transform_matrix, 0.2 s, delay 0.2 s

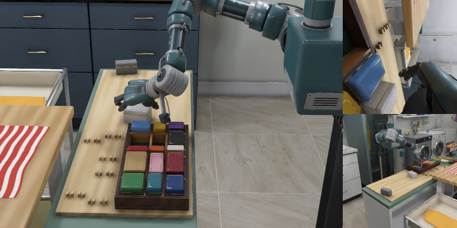R 533 -129 890, 0 -72 -70, 100 1 -1, 96, tips 15 -8 124, 24 103 125, 7 103 125, -10 40 66, -21 39 60. Base. Camera 411 1326 1647, 1 -88 -47, -100 -2 1
matrix: -0.013 1.000 0.001 0.533 0.698 0.009 -0.716 -0.129 -0.716 -0.009 -0.698 0.890; gripper: 0.096; thumb: 0.015 -0.008 0.124; index: 0.024 0.103 0.125; middle: 0.007 0.103 0.125; ring: -0.010 0.040 0.066; little: -0.021 0.039 0.060
base: 0.000 0.000 0.000

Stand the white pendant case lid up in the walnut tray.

matrix: -0.141 0.985 0.099 0.534 0.751 0.172 -0.637 -0.135 -0.644 -0.016 -0.764 0.894; gripper: 0.083; thumb: 0.015 -0.001 0.124; index: 0.023 0.095 0.125; middle: 0.007 0.093 0.125; ring: -0.010 0.040 0.065; little: -0.022 0.039 0.059
